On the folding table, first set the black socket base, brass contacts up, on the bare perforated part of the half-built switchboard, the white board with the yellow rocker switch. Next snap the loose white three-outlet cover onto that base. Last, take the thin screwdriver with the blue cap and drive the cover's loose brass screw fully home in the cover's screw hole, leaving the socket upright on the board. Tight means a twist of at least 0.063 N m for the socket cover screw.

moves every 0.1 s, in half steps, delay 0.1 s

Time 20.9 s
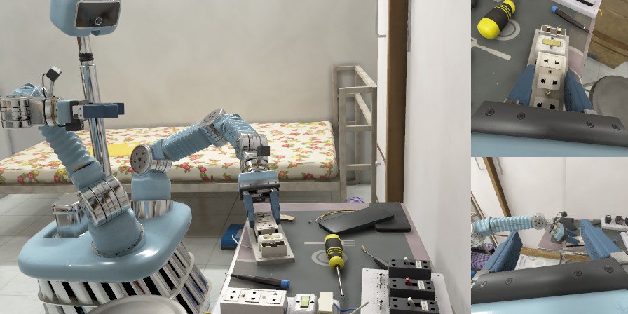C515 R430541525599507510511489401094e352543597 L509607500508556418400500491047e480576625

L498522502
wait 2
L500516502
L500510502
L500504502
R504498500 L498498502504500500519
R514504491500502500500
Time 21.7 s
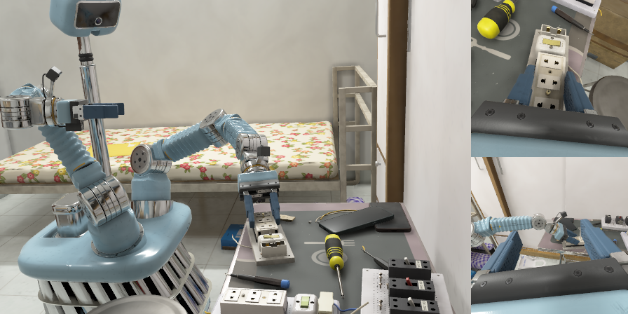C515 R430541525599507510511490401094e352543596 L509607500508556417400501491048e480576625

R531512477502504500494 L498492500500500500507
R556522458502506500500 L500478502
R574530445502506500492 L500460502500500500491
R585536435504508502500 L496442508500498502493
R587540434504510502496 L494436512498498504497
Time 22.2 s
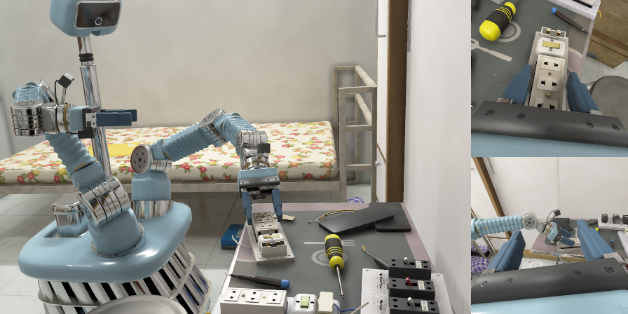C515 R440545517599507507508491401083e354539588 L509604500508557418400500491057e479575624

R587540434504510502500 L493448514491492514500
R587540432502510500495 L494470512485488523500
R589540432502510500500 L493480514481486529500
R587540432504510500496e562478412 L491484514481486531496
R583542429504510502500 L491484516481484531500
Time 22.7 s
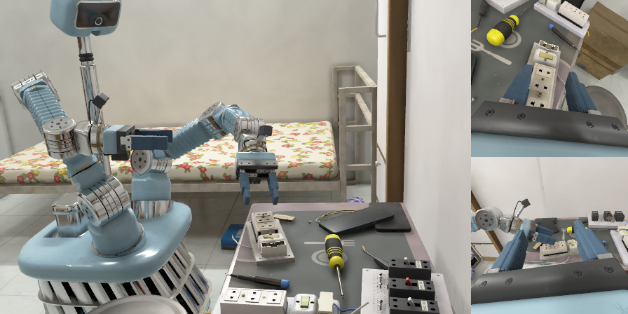C515 R462556500600509501501494400074e364531566 L508594503506551414402485484054e480571630

R581544429504510502495 L491486518481484529500
R579548427502510500500 L491486520481484529500
R575548429504512502497 L491486520481486531496
R563546435506514510500 L491486518481486531500
R552544442507518520500 L493486520481484531500
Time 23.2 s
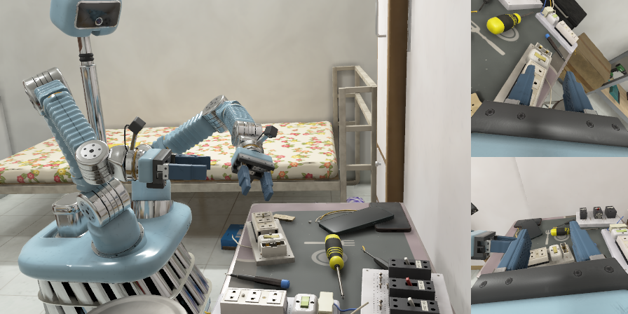C515 R485569480599512492493498400062e385529542 L506591507507536407415454476046e482566641

R542542448509520528500 L491486520481484529500
R538542452509522534495 L491486520483484529496
R536544449510522536500 L491488520483486529500
R534544449511522534497 L491486520481486529500e485474513
R534546447511522534500 L493486520481484531500
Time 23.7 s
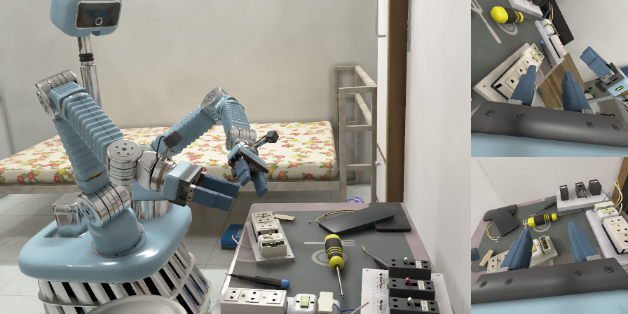C515 R496582467590538479476503403054e394531535 L504588512512523404434430474042e480559646

R532544449511522534497 L491486520481486531497
R530542449509522534500 L493488520481484529500e470466501
R528542451509522534500 L495488520481484529500e466464497
R522538457507520528500 L491484520481484529500e464464495
R515530467507516522500 L495488522483484531496e468470497
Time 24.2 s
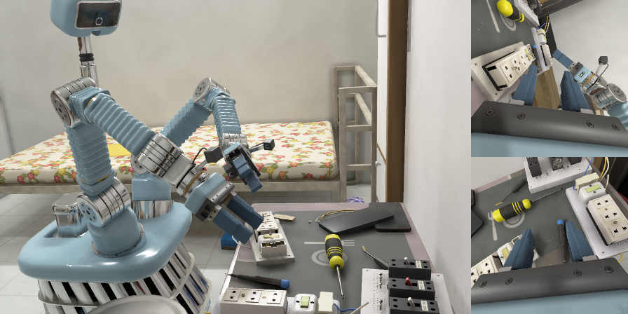C515 R504594454570564470459502409051e409536526 L502586517521511403458411481039e472550647

R507516480503510514500 L493488522483484531500e468474495
L493488522481484529500e470476495
L493488522481484529500e470478493
L495490520483484529497e449468478
L495492518483486527500e418458459
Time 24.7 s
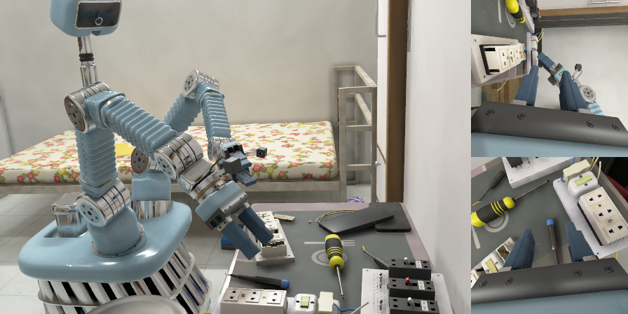C515 R505597451563571467454500411051e413537525 L501584521531504405483402491035e465545646

L495488518485488523500e398458446
L498488512489492514500e426474461
L498490506496496506500
hold
hold
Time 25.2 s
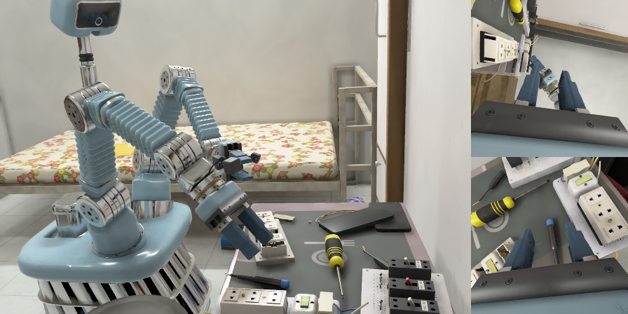C515 R505597451563571467454500411051e413537525 L501582525538500408500400500032e449537638

hold
hold
R498494502
R498492504
hold
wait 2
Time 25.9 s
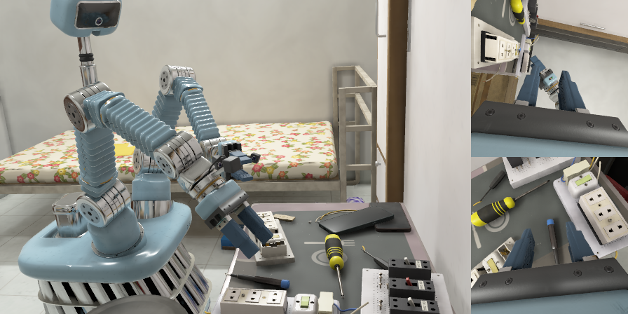C515 R505597451563571467454500411051e412537525 L501583524539500408500400500032e449537638

R508506496500498500493
R518520491500498500483
R533538485500498500500
R537550482500496500500 L500496502
R529554487
R514548493
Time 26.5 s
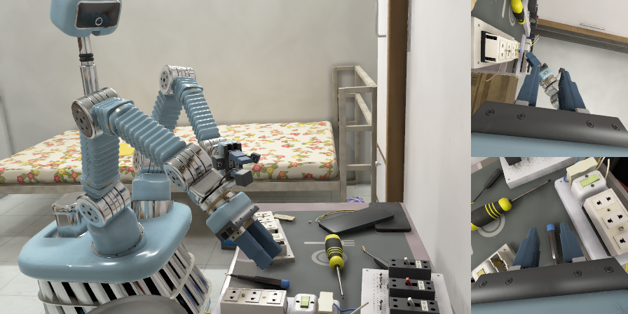C515 R512606447563571469456500410034e420543519 L501583524539500408500400500032e449537638

R504534500
R500522500
hold
hold
hold
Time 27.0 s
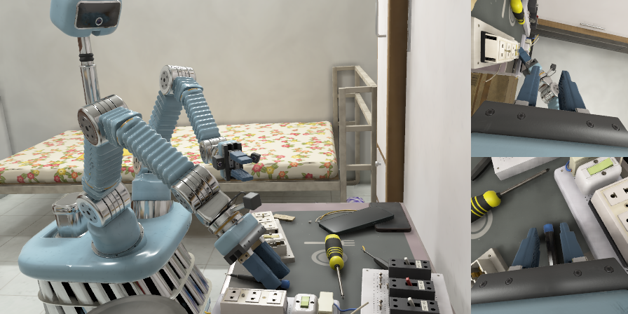C515 R513613447563571469456500410034e421544518 L501582525539500408500400500032e449537638

R498496502500500500465
hold
hold
hold
hold
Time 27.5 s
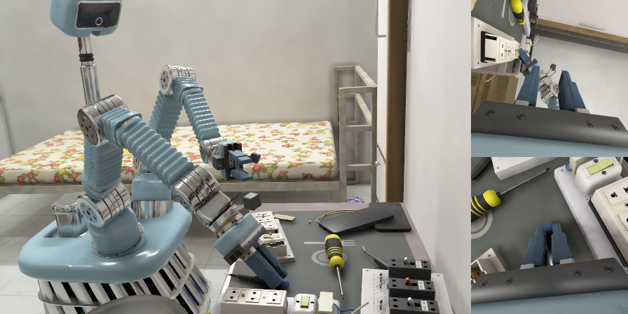C515 R513613447563571469456500410013e421544518 L501582525539500408500400500032e449537638

hold
R498484502
R498466502
R500438506
R502412510
R503402524498494500500
R508412546498486500500
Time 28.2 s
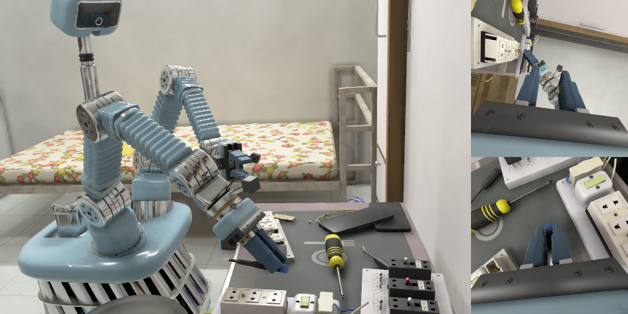C515 R513600448563571469456500410013e419541522 L501582525539500408500400500032e449537638

R513434569500476500500
R516454587502466500500
R516468599500460500500
R518476609500458498500
R517480613500458498500
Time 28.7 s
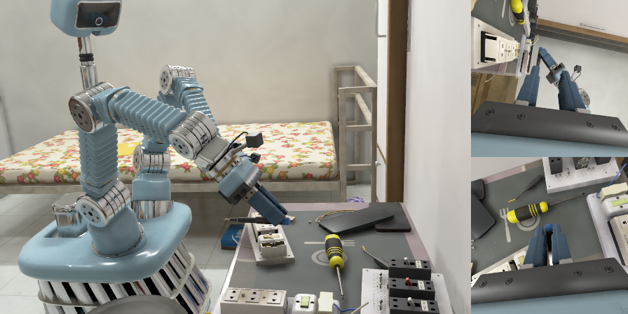C515 R516588465568571483477500403013e415537526 L501583524539500408500400500032e449537638

R517482613502458500500
R517482613502460500500
R517480613500460500500
R515480611500460500500
R515482611500458500500
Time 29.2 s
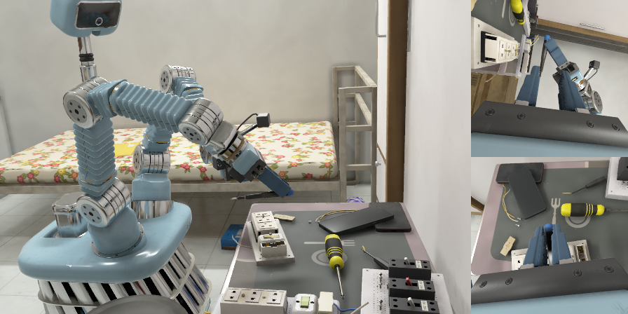C515 R521584495570571511515500401013e411534530 L501582525539500408500400500032e449537638

R514484599500464500500
R509488574500472500500
R504490548500482500500
R501494520
hold
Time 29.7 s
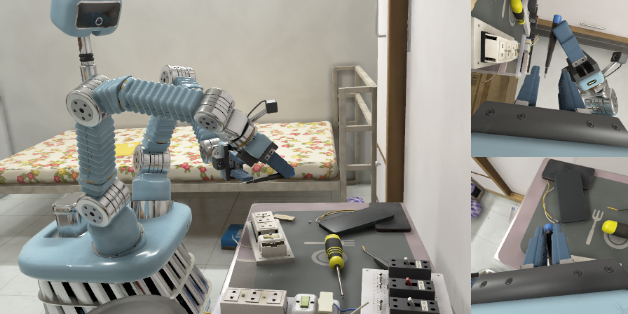C515 R524581514565571527539500408013e413534530 L501582525539500408500400500032e449537638

hold
hold
L505496486
R498496502 L511496470
L522498447
L527496435
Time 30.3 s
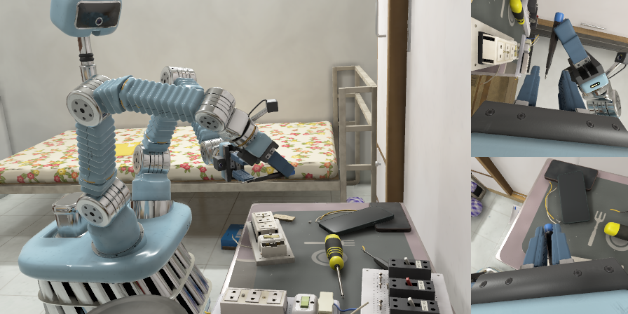C515 R524581514565571527539500408013e413534530 L503582520539500408500400500032e450540634

L529496433
L524496443
L518496459
L509496476
L502496490
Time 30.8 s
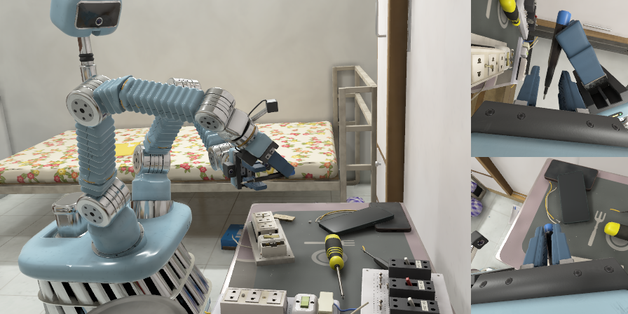C515 R524581514565571527539500408013e413534531 L509583506539500408500400500032e454547625

hold
hold
L498496502500500500468
hold
hold
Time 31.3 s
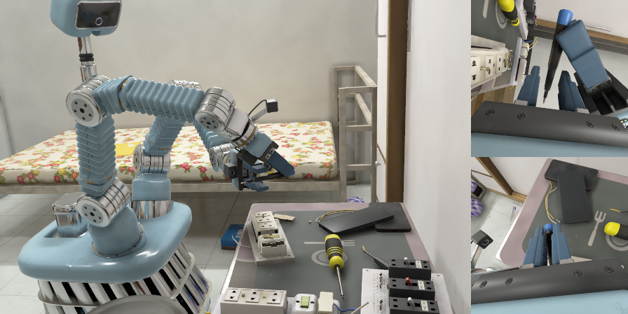C515 R524581514565571527539500408013e413534531 L509583505539500408500400500018e454548624

hold
R500496502500500498527 L500496502
hold
hold
hold
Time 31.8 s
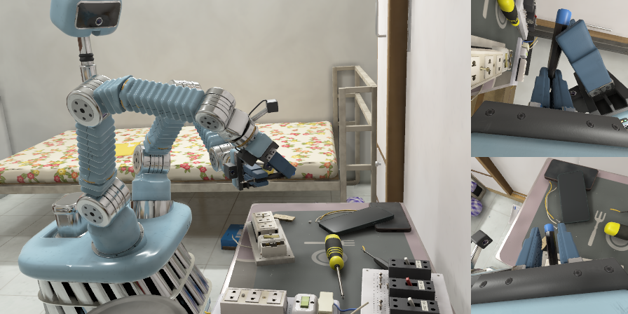C515 R524581514565571527539500408040e413534530 L509583505539500408500400500008e454548624

R498494502500500502500 L498496502500500496500
R490488498498500508500 L498496502507500484500
R482480495493500516500 L498496502513500471500
R476472493489500524500 L500496502520500453500
R474470491487500529500 L500496500525500439500e465498475
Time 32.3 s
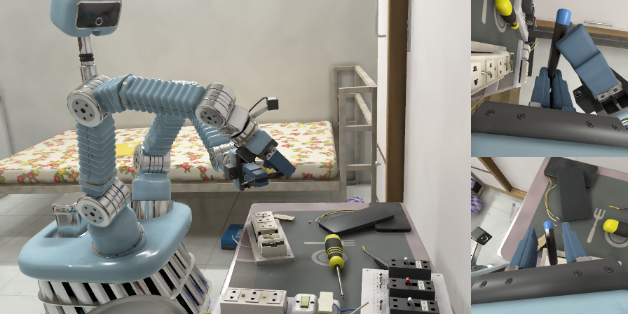C515 R522579513560576525539500408040e414534531 L509583505539501408486401494008e451547623

R474470491487500533500 L500496500527500433500
R474474491485500533500 L498494502529500433500
R478480493485500533500 L498496504529498433500
R480486493485500533500 L498496502529498433500
R480492493485500533500 L498496500527500433500
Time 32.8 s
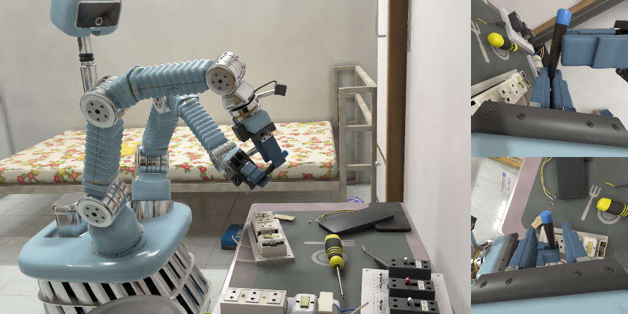C515 R516574511536592515539500408040e424537532 L509583505539501408435429472008e442547617

R476496493485500535500e556522500 L500496500529500431500
R474500493487500535500 L498496502529500433500
R472504491487500533500 L498496502527500435500
R474504491487500527500 L498496502522500445500e469514473
R478504493489500522500 L498496502518500459500
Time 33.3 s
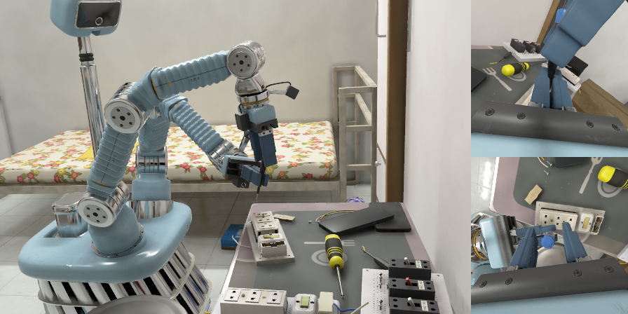C515 R511574508510599505539500408040e434541533 L509583505539500408410479462008e436548612

R486500495 L498496502509500476500
R494498500 L500496502
R498496502 L500496502500500498500
hold
hold
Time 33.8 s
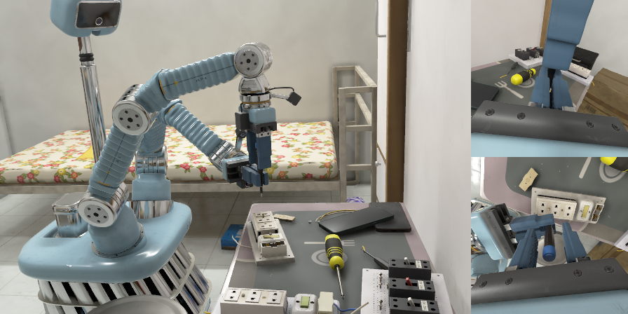C515 R508575507500600500539500408040e437542533 L509583505539500408408500461008e432550609

hold
R498496502500500500460
hold
hold
hold
hold
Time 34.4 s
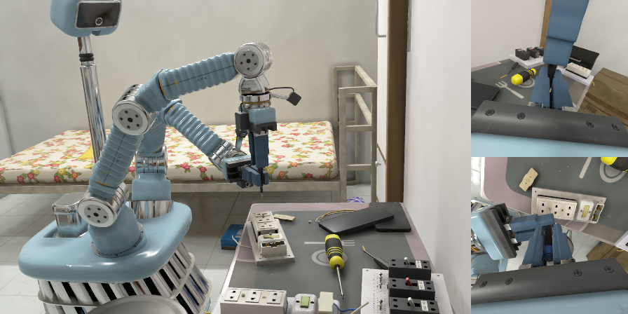C515 R508575507500600500539500408014e437542533 L509582505539500408408500461008e432550609

hold
L498496502500500500524
hold
hold
hold
L498498504
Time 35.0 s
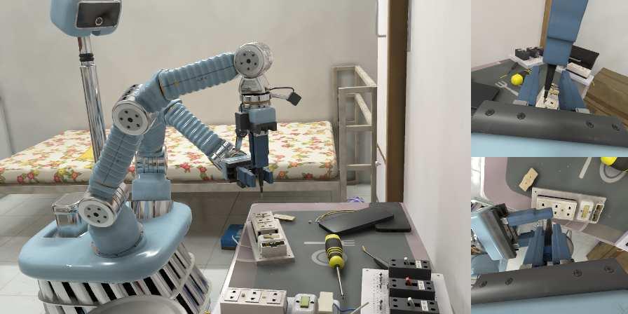C515 R508575507500600500539500408014e437542533 L509582505539500408408500461032e432550609

L493498514502500502500
L487498529506502502507
L474498553512504504500
R500498502 L465496575516504505511
R498508502 L458490584520504507500
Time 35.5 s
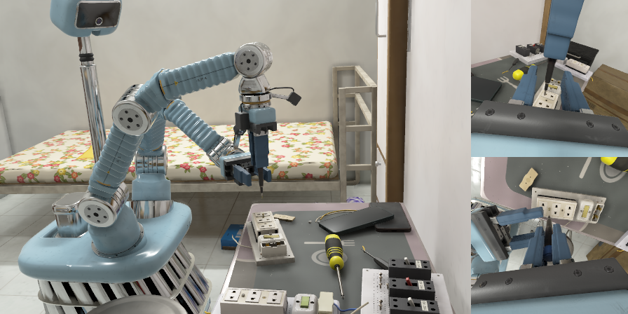C515 R508575507500600500539500408014e437542533 L506583512537506407407500463045e430542618

R498518500 L454484586522506509506
R496526500 L450476584522506509500e482444601
R498526500500492500500 L448470584520506507506
R498516500500454500500 L449468578520506507500
R500504502500414500500 L453468574520504509500
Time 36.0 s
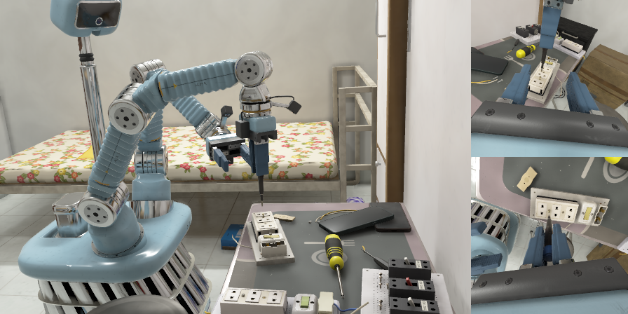C515 R508580507500600500543500410014e435541532 L494578533532524408406500467058e426529643

R500498502500390500500 L464472559516504507500
R498496502500386500500 L476478541510502502500
R498498500500386500500 L487488519
R498496502500384500500 L494494510502500500503
R498496502500384500500
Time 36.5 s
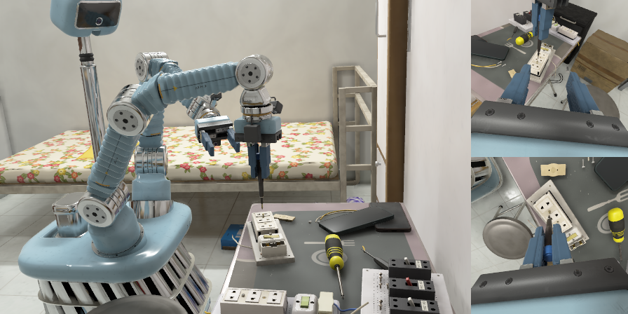C515 R508581507500600500598500482014e434542531 L487574544529534410405500469058e426526658

R498496502500384500500
R498496502500386500500
R498496502500386500500
R500496502500384500500
R500496502500384500500
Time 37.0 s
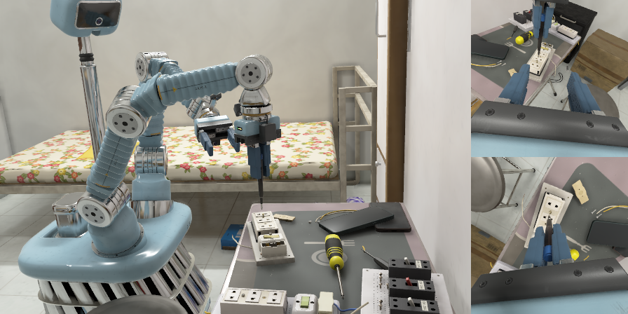C515 R508581507500600500575500566014e434542529 L487574544529534411405500469061e426526658

R500496500500384500500e499510484
R498498502500384500500
R498498502500384500500
R498496502500384500500
R500496502500384500500
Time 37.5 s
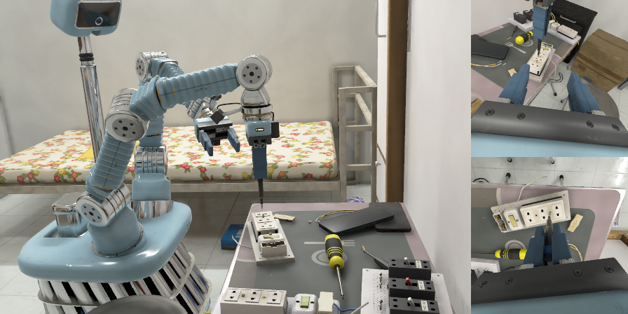C515 R508581507500600500474500597014e433544526 L487574544529534411405500469061e426526658

R498496502500384500500
R498496502500384500500
R498496502500384498500
R500498500500384498500
R500496502500384500500
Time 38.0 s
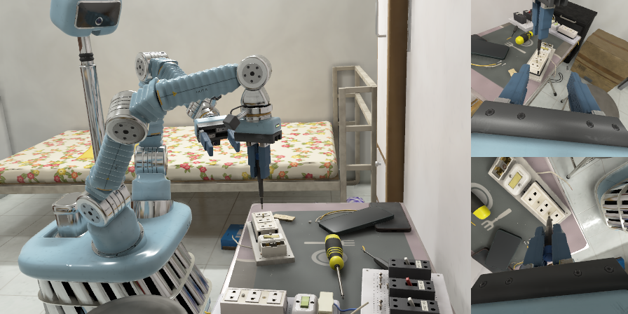C515 R508581507500600500408500539014e433545524 L487574544529534411405500469061e426526658

R500496502500384500500
R498496502500386500500
R498498502500386500500e501512484
R498496502500392500500
R498496500500428500500
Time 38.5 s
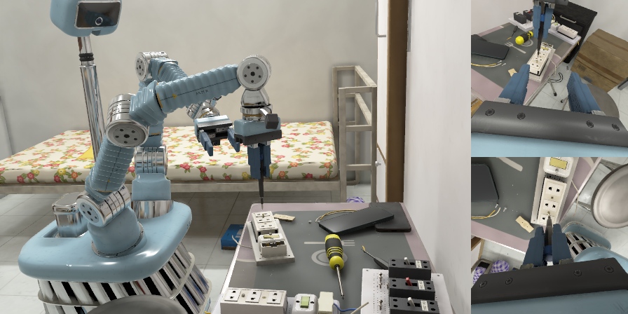C515 R508581507500600500423500436014e433547521 L487574544529534411405500469061e426526658

R498496502500470498500
hold
R500496502500500500500
hold
hold
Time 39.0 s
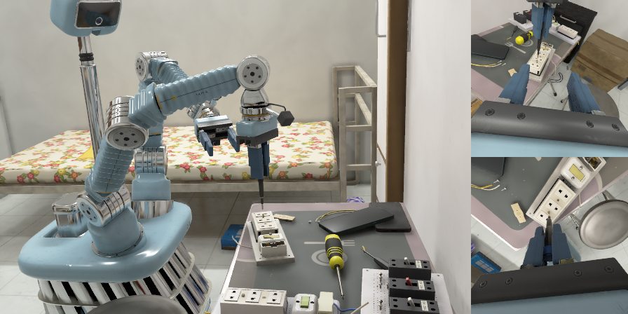C515 R508581507500600500440500420014e433548521 L487574544529534411405500469061e426526658

R498496502
R498500502
R498508504
R498516506
R498518504
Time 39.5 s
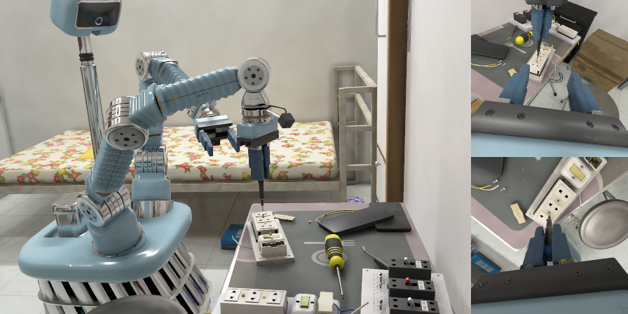C515 R508583507500600500440500420014e432547520 L487574544529534411405500469061e426526658

R498512502500524500500
R500510500500566500500 L500498500
R500510500500600502500
R500510500500612502500
R500508502500614502500
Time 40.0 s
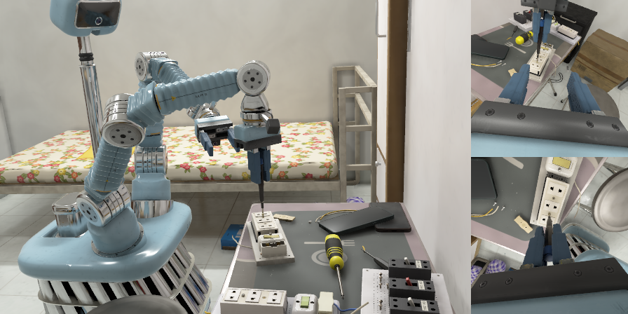C515 R508584507500600500406500466014e432546522 L488574544529534411405500469061e426526657

R500508500500616500500
R498508500500616500500
R498508500500616500500
R500508500500616502500
R500508500500616502500
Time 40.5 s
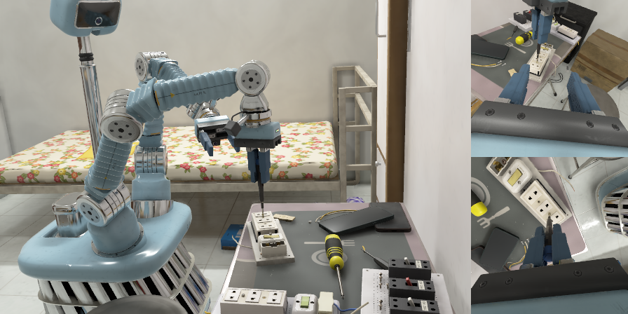C515 R508584507501600500420501560014e432544525 L487574544529534411405500469061e426526657

R500508500500616502500e504502502
R498508500500616502500
R498508500502614502500
R498508500500616502500
R498508502500616502500
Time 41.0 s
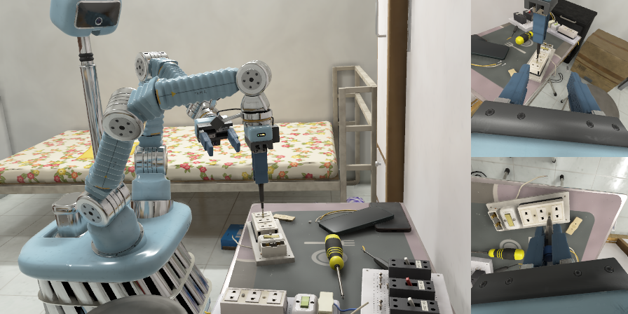C515 R508584507501600500507500600014e432543526 L487574544529534411405500469061e426526657

R498508502500616502500
R498508502502616502500
R498508500502616502500
R498508502502616502500
R498508502500616502500
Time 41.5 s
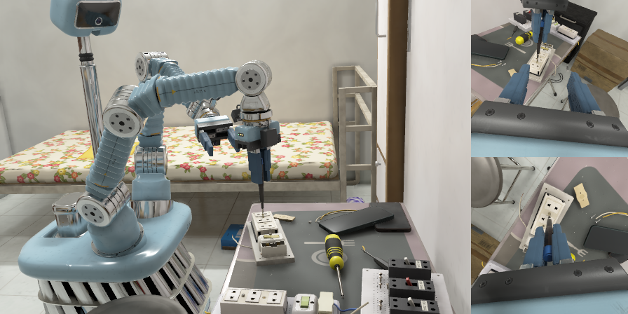C515 R508584507501600500588499548014e432542529 L487574544529534411405500469061e426526657

R498508502500614502500
R498508502502614502500
R498508502502614502500
R498508502500616502500
R498508502500618502500
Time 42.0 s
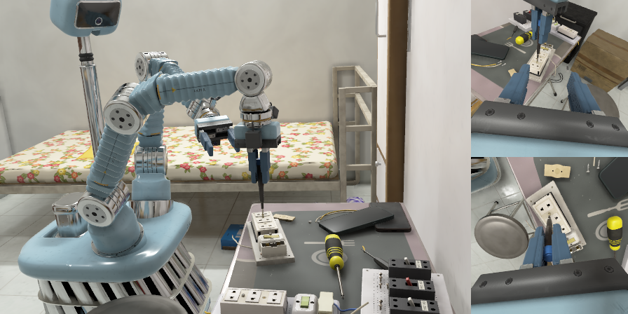C515 R508584507501600500589499453014e433540532 L487574544529534411405500469061e426526657

R498508502500616502500e502500502
R500508502500616502500
R500508502500616502500
R500508502500592500500
R498508502500550500500
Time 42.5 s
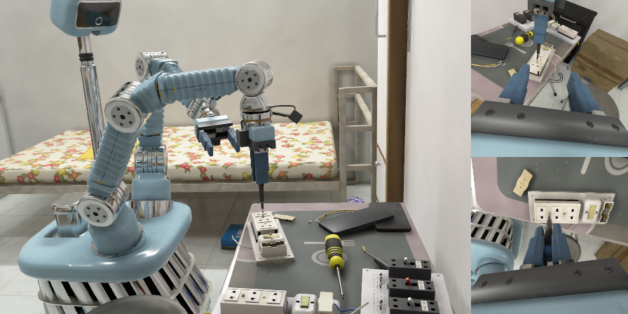C515 R508584507500600500514500401014e433540533 L487574544529534411405500469061e426526657

hold
hold
hold
R500498502
R500492502500494502500
R500490502500458500500
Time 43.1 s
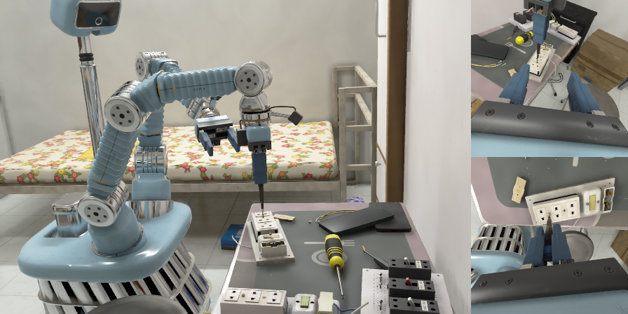C515 R508584507500600500507500400014e434540533 L488574544529534411405500469061e426526657

R498488502500416500500
R498492502500390500500
R498496502500386500500
R500498502500386500500
R500496500500386500500
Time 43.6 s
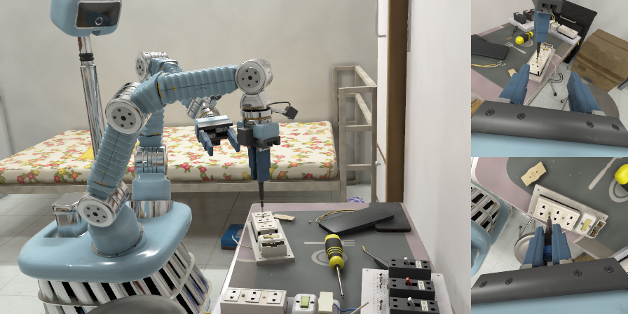C515 R508583507500600500575500434014e433541532 L488574544529534411405500469061e426526657

R500496500500386500500
R498496502500386500500
R498498502500386500500
R498498502500386500500
R498498502500386500500e501510486
